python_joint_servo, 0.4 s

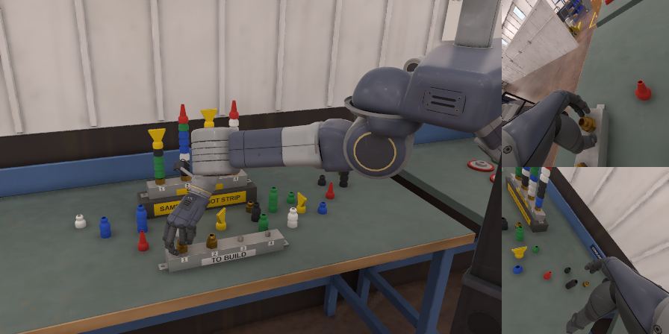R joints 94 59 -63 111 65 -86 2, 408 -418 1106, 0 0 -100, 100 0 0, 96, tips 15 -12 123, 24 105 124, 6 106 125, -10 40 66, -21 39 60. L joints 19 76 -111 55 65 -94 141, 556 257 910, 0 2 -100, 13 -99 -2, 40, tips 15 -19 125, 24 -74 125, 6 -74 125, -10 -40 66, -21 -39 60. Torso joints 686. Base. Camera -221 866 1555, 61 -68 -40, -74 -67 2
right.servo_j([1.638, 1.033, -1.105, 1.937, 1.129, -1.501, 0.037])
right.gripper.move(0.096)
right.move_thumb(0.015, -0.012, 0.123)
right.move_index(0.024, 0.105, 0.124)
right.move_middle(0.006, 0.106, 0.125)
right.move_ring(-0.010, 0.040, 0.066)
right.move_little(-0.021, 0.039, 0.060)
left.servo_j([0.336, 1.334, -1.938, 0.960, 1.131, -1.634, 2.454])
left.gripper.move(0.040)
left.move_thumb(0.015, -0.019, 0.125)
left.move_index(0.024, -0.074, 0.125)
left.move_middle(0.006, -0.074, 0.125)
left.move_ring(-0.010, -0.040, 0.066)
left.move_little(-0.021, -0.039, 0.060)
torso.move(0.686)
base.move(0.000, 0.000, 0.000)

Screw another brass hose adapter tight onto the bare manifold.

right.servo_j([1.637, 1.033, -1.104, 1.936, 1.129, -1.501, 0.038])
right.move_index(0.024, 0.106, 0.124)
right.move_middle(0.005, 0.106, 0.125)
left.servo_j([0.319, 1.326, -1.919, 0.914, 1.146, -1.655, 2.474])
left.gripper.move(0.039)
left.move_thumb(0.015, -0.022, 0.125)
left.move_index(0.024, -0.072, 0.125)
left.move_middle(0.006, -0.072, 0.125)
left.move_ring(-0.010, -0.040, 0.065)
left.move_little(-0.021, -0.039, 0.059)
